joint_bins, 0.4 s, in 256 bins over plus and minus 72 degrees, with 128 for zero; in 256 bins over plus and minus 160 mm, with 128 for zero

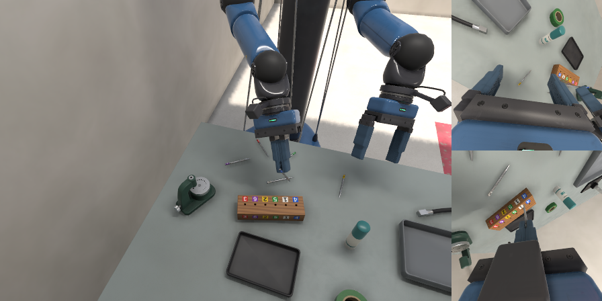R joints -36 14 78 -2 -47 -144, 568 135 107, 59 40 -70, -15 91 39, 3. L joints 22 -15 115 13 -64 -164, 463 320 114, 61 3 -79, 51 -77 37, 94. Torso joints 768. Camera 946 198 610, -56 -31 -76, -42 91 -6

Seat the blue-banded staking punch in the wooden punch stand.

117 138 104 85 147 135 0 128 128 128 128 128 128 255 128
